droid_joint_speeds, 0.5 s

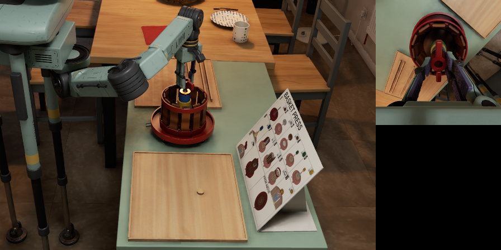R joints 50 114 -69 111 -60 99 119, 619 88 228, 0 0 -100, -78 -63 0, 32. Torso joints 585. Base. Camera 651 -1496 1187, -1 81 -59, 100 6 7

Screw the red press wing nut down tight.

[0.00, 0.00, 0.00, 0.00, 0.00, 0.00, 0.00, 0.28, 0.000, 0.000, 0.000, 0.000]
